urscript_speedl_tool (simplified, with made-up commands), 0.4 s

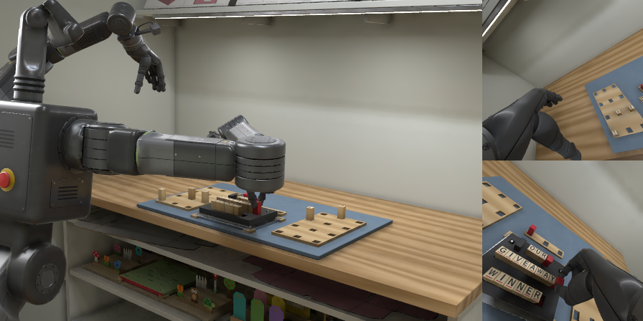R 52 394 1440, 0 100 1, 68 0 73, 3, tips 15 33 124, 16 57 125, 6 45 62, -10 43 56, -22 42 51. L -266 121 1676, 0 100 0, -47 0 -88, 96, tips 15 12 123, 21 -106 124, 4 -106 125, -13 -107 122, -28 -104 102. Base. Camera 466, 0 19 98, 100 -2 0

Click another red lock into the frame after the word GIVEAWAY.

right: speedl(in_tool([0.001, 0.000, 0.025, 0.00, 0.00, 0.00]), a=5)
right: rq_move(255)
right: set_thumb([0.000, 0.000, 0.000])
right: set_index([0.000, 0.000, 0.000])
right: set_middle([0.000, 0.000, 0.000])
right: set_ring([0.000, 0.000, 0.000])
right: set_little([0.000, 0.000, 0.000])
left: speedl(in_tool([0.000, 0.000, 0.000, 0.00, 0.00, 0.00]), a=5)
left: rq_move(0)
left: set_thumb([0.000, 0.000, 0.000])
left: set_index([0.000, 0.000, 0.000])
left: set_middle([0.000, 0.000, 0.000])
left: set_ring([0.000, 0.000, 0.000])
left: set_little([0.000, 0.000, 0.000])
set_base([0.000, 0.000, 0.000])
